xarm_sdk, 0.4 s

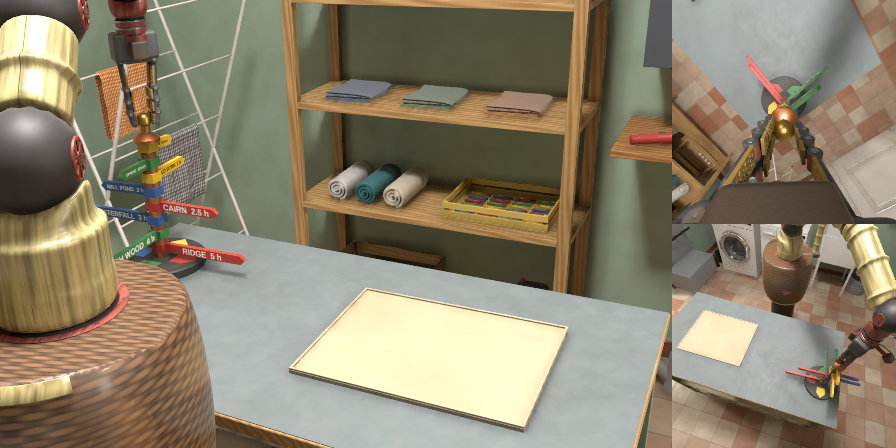R 805 193 1174, 0 0 -100, -62 78 0, 30. Base. Camera -776 -513 1619, 90 17 -39, 17 -99 -4
arm.set_servo_cartesian([805.3, 193.3, 1173.8, -179.9, -0.2, -141.6])
arm.set_gripper_position(195)
base.move(0.0, 0.0, 0.0)

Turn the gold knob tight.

arm.set_servo_cartesian([805.5, 193.4, 1173.9, -179.9, -0.2, -141.6])
arm.set_gripper_position(273)
base.move(0.0, 0.1, 0.0)
